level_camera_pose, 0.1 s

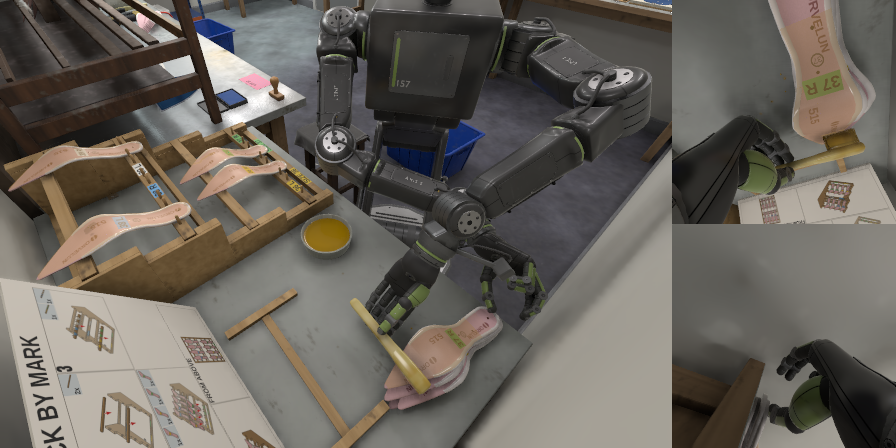R 309 556 286, -24 27 -93, 96 -9 -27, 40, tips 14 19 124, 24 74 125, 7 74 125, -10 40 66, -22 39 60. L 75 523 234, -65 17 -74, 1 -97 -23, 3, tips 13 -38 124, 21 -55 124, 3 -59 126, -13 -62 122, -28 -65 109. Base. Camera 1387, -1 75 67, 100 1 0
R577639322476527407596491473040t500500500i500500500m500500500r500500500l500500500 L519631308435517426501403477003t500500500i500500500m500500500r500500500l500500500 B500500500

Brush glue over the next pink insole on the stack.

Rt505499500l501500500 L518631310435517426501403476000t504485495i500508497m501508498r500504499l501500500
